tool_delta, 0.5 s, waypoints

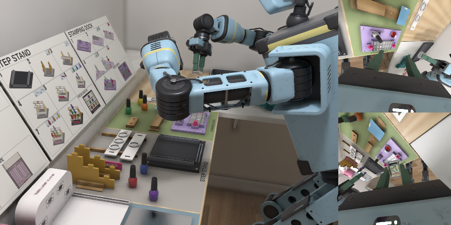R 147 441 1522, -8 86 -51, 66 43 62, 28. L 50 431 1313, 31 79 53, 7 -57 82, 59. Base. Camera 622, 2 39 92, 100 -5 0

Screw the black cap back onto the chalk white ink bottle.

R481438464548456573494 L497562430418470510500 B500500500
